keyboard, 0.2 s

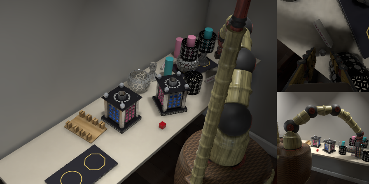R 558 1250 1658, 11 99 1, -11 0 99, 42. Base. Camera 2056, 3 65 76, 100 -5 0

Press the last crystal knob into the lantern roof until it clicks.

> d1 f9 q1 x40
